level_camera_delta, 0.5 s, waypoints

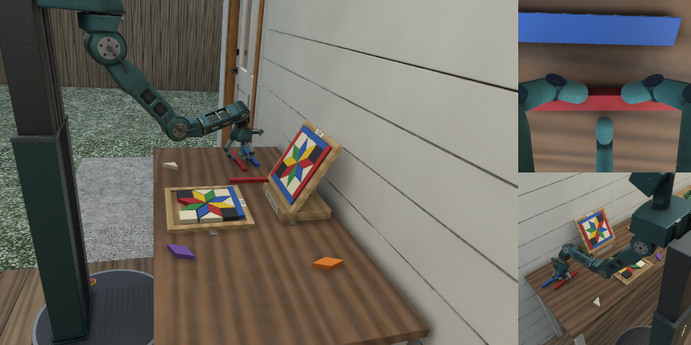R -31 593 1423, 0 100 0, -15 0 -99, 38, tips 0 -27 136, 24 14 136, -23 14 136. Base. Camera 1431, 4 42 91, 100 -9 0

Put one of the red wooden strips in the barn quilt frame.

R500514498500500500493t500503498i496498498m504498498 B500500500
